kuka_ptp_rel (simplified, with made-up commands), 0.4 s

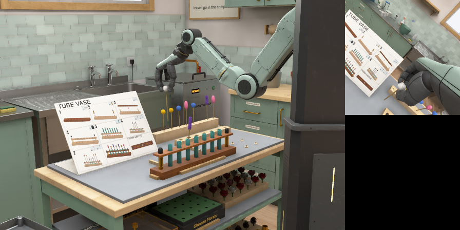R joints -49 30 99 2 -91 -3, 484 512 298, 1 1 -100, 61 79 2, 18, tips 19 38 148, 30 76 150, 8 74 150, -13 50 70. Torso joints 812. Base. Camera -1382 484 592, 98 0 -22, 0 -100 -1

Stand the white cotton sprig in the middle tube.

PTP_REL {A1 -3.63, A2 -10.63, A3 18.08, A4 -0.46, A5 -7.31, A6 0.90}
GRIP(3.9)
